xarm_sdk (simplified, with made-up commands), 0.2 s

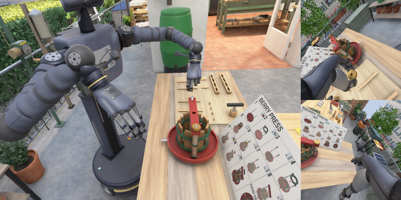R 537 -290 387, 0 0 -100, 100 0 0, 96, tips 15 -12 123, 21 106 124, 4 106 125, -13 107 122, -28 104 102. L 497 250 190, 0 1 -100, -34 94 0, 25, tips 15 -25 124, 24 -65 125, 6 -65 125, -10 -43 56, -22 -42 51. Base. Camera 842 -534 745, -51 62 -59, 81 58 -10
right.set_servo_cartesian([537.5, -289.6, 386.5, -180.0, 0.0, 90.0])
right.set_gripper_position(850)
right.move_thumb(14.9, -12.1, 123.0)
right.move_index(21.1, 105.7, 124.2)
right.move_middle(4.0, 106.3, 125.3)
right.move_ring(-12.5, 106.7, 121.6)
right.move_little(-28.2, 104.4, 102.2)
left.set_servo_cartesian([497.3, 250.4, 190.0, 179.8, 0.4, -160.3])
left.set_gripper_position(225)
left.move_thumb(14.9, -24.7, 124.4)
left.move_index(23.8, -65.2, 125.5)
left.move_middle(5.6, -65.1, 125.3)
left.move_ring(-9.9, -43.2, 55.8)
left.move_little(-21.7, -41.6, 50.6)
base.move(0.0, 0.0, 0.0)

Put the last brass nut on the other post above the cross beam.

right.set_servo_cartesian([537.5, -289.9, 386.5, -180.0, 0.0, 90.0])
right.move_thumb(14.9, -12.0, 123.1)
left.set_servo_cartesian([522.7, 203.0, 227.8, 179.8, 0.4, -150.3])
left.set_gripper_position(97)
left.move_thumb(16.0, -39.7, 120.2)
left.move_index(22.7, -57.2, 123.4)
left.move_middle(6.3, -58.9, 122.8)
left.move_ring(-10.0, -43.4, 55.6)
left.move_little(-21.0, -40.8, 51.3)
base.move(0.1, 0.0, 0.0)
